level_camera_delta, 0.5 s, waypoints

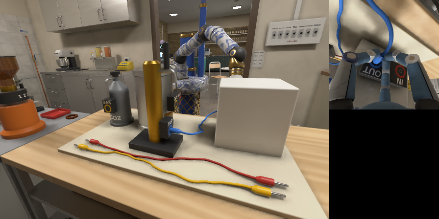R 305 246 660, -15 90 -42, 94 0 -35, 9, tips 0 -18 145, 6 6 141, -8 9 143. Base. Camera 1114, -1 34 94, 100 4 0

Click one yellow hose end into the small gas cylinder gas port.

R507459525501502499528t500491502i518508505m484504504 B500500500
